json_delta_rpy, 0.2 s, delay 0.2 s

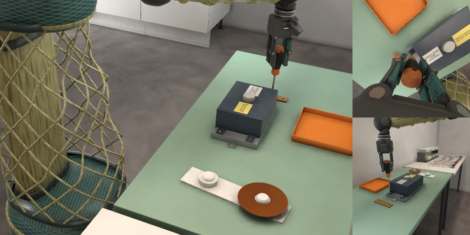R 834 95 1012, 0 0 -100, -80 -59 0, 30. Camera 1088 -1362 1701, -32 78 -54, 92 40 3

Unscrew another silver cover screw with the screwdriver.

{"arm": {"position": {"x": -0.3, "y": -1.1, "z": 0.2}, "rotation": {"roll": 0.0, "pitch": 0.0, "yaw": -21.8}, "grip": 0.19}}
